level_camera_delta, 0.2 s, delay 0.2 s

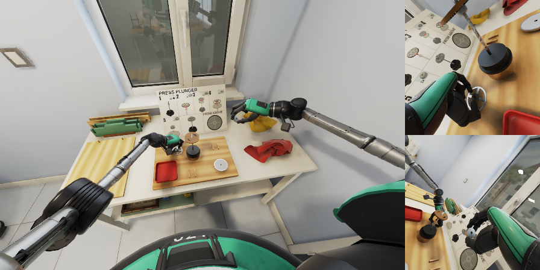R 151 395 456, -53 82 23, -75 -57 32, 17, tips 15 30 124, 24 62 125, 6 62 125, -11 43 56, -22 42 51. L -150 653 475, 3 100 6, -65 6 -76, 12, tips 17 -28 106, 18 -65 108, 6 -45 63, -10 -42 56, -22 -42 51. Base. Head -9 47. Camera 1436, 0 74 67, 100 0 0

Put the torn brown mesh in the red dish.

R500500500500500500485t501511497i498492497m500495498r500500500l500500500 L507454489496482488532t497522515i497475515m500501510r500501508l501503508 B500500500
